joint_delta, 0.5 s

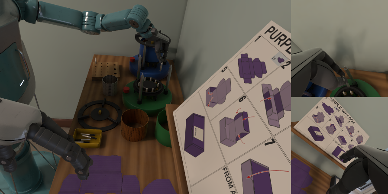R joints 105 77 -64 107 -105 74 -151, 523 -408 446, 29 0 -96, 96 0 29, 96, tips 15 -12 123, 21 106 124, 4 106 125. L joints 76 29 -48 76 27 -93 83, 679 275 265, 23 -19 -95, -63 -78 0, 0, tips 15 -37 124, 16 -54 126, 6 -44 65. Torso joints 308. Base. Camera 654 -555 710, -3 78 -63, 99 12 10

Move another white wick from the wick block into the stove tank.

L408489485485449581541500t502492498i501508497m500500500 B500500500
